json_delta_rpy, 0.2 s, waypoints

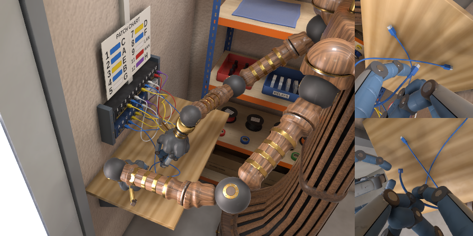R 579 365 190, 32 13 -94, -91 -24 -34, 0, tips 0 11 160, 9 0 178, 0 -25 112, -9 0 178. L 646 435 124, -10 -56 -82, 28 78 -56, 0, tips 0 -33 117, 22 0 179, 0 8 149, -22 0 179. Base. Camera 266 1226 1254, 22 -72 -66, -94 -34 5

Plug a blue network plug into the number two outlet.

{"right": {"position": {"x": -0.2, "y": -0.1, "z": 0.3}, "thumb": {"thumb_x": 0.0, "thumb_y": 1.4, "thumb_z": -0.7}, "index": {"index_x": -0.8, "index_y": 0.1, "index_z": -1.1}, "middle": {"middle_x": 0.0, "middle_y": -0.9, "middle_z": 0.6}, "ring": {"ring_x": 0.8, "ring_y": -0.2, "ring_z": -1.1}}, "left": {"position": {"x": 0.0, "y": 0.2, "z": 0.1}, "thumb": {"thumb_x": 0.0, "thumb_y": -1.0, "thumb_z": 2.9}, "index": {"index_x": 0.4, "index_y": 0.1, "index_z": -0.1}, "middle": {"middle_x": 0.1, "middle_y": 8.9, "middle_z": -8.8}, "ring": {"ring_x": -0.9, "ring_y": 0.0, "ring_z": 0.6}}}
